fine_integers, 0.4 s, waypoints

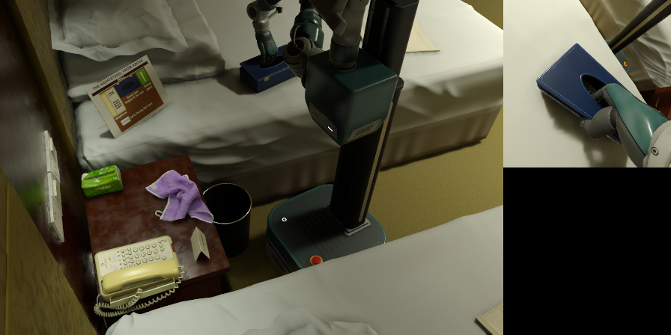R -81 -615 113, 5 -35 -94, -14 93 -35, 1, tips 16 36 123, 21 52 122, 2 52 124, -12 50 120, -28 69 109. Base. Camera 791 814 1212, -34 -60 -72, -87 49 -1
-8051,-61538,11345,-2336,30549,-5524,79,1644,3599,12278,2096,5163,12222,188,5193,12440,-1168,5026,11990,-2757,6906,10910,0,0,0

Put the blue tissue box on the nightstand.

-8135,-61590,13075,-2260,30575,-5586,0,1949,6728,10661,1998,4359,11921,518,3749,11593,-1149,4953,11952,-2762,6606,10911,7,6,11
